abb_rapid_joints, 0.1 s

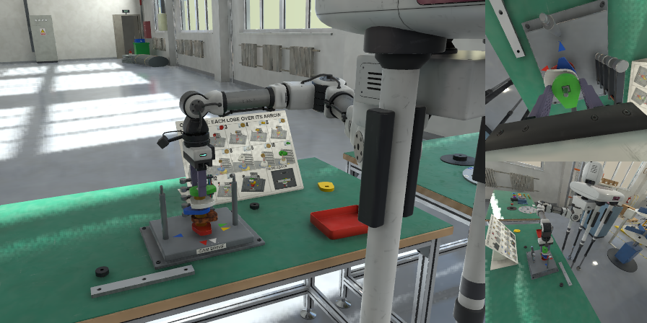R joints 31 97 -89 107 -83 88 -4, 682 188 978, -1 0 -100, 98 -17 -1, 51. Torso joints 682. Base. Camera -263 643 1383, 81 -51 -30, -54 -84 -2
MoveAbsJ [31.1,96.9,-89.3,107.4,-82.8,88.5,-3.7], vmax, fine, tool0;
g_MoveTo 50.9;
Set_torso [682.0];
Set_base [0.0,0.0,0.0];

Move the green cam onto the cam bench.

MoveAbsJ [31.2,98.3,-87.5,107.1,-80.9,89.7,-3.9], vmax, fine, tool0;
g_MoveTo 34.7;
Set_base [-0.2,-0.1,0.0];
